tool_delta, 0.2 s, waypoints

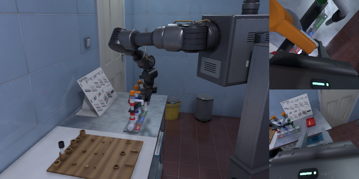R 472 389 1533, -86 34 37, 39 0 92, 48. L 69 524 1291, -9 93 35, 96 -1 26, 25. Camera 682, 0 33 94, 100 1 0

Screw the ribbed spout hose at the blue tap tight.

R500500500 L500500500507500482475
